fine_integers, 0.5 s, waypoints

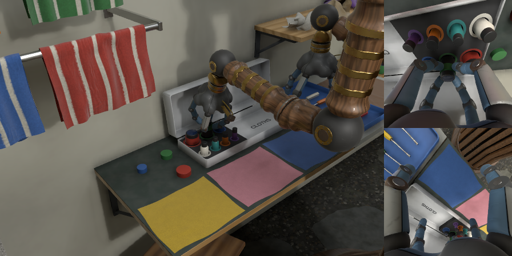R 402 -65 950, 0 0 -100, 0 100 0, 195, tips 0 -110 179, 109 0 179, 0 109 179, -109 0 179. L 635 217 870, 37 -6 -93, -54 80 -27, 34, tips 0 27 178, 28 0 179, 0 -27 177, -26 0 178. Base. Camera -261 929 1541, 70 -50 -52, -60 -80 -5
40156,-6453,95043,-1,-31397,13,19540,0,-10957,17894,10937,1,17899,3,10937,17899,-10938,2,17899,63469,21726,86981,-8611,26531,-2477,3426,0,2703,17815,2799,-3,17851,4,-2683,17740,-2638,-8,17777,0,0,0

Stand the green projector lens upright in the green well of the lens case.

40159,-6475,95040,0,-31407,6,19540,0,-10955,17894,10935,1,17900,3,10935,17900,-10935,2,17900,63493,21778,85678,-8614,26526,-2481,1952,0,1309,17119,731,3,16775,177,-894,16759,-1131,-7,17060,1,-9,0
